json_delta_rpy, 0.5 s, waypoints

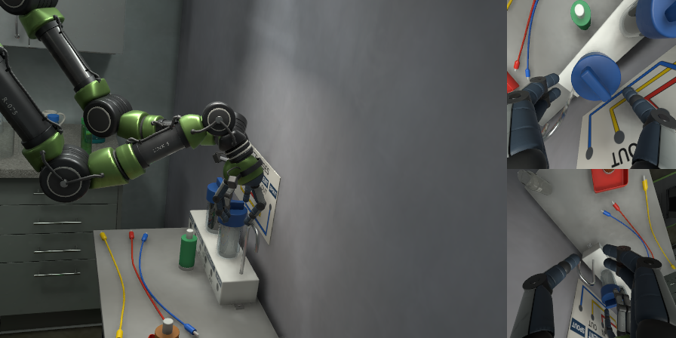R 663 -171 315, 0 0 -100, -96 28 0, 34, tips 0 -26 146, 12 24 146, -12 25 147. L 677 60 241, -1 0 -100, 60 80 0, 92, tips 0 55 145, 12 -54 146, -12 -54 146. Base. Camera 540 -1306 881, 12 92 -36, 99 -7 13

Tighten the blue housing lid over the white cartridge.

{"right": {"position": {"x": -0.6, "y": 1.0, "z": 0.4}, "thumb": {"thumb_x": 0.0, "thumb_y": 0.1, "thumb_z": 0.0}, "index": {"index_x": 0.0, "index_y": 0.1, "index_z": -0.1}, "middle": {"middle_x": 0.0, "middle_y": 0.8, "middle_z": -0.1}}, "left": {"position": {"x": -2.5, "y": 9.3, "z": -28.9}, "rotation": {"roll": 0.1, "pitch": 0.0, "yaw": 22.4}, "thumb": {"thumb_x": 0.0, "thumb_y": -0.2, "thumb_z": 0.0}, "index": {"index_x": 0.0, "index_y": -0.4, "index_z": 0.0}, "middle": {"middle_x": 0.0, "middle_y": -0.1, "middle_z": 0.0}}}
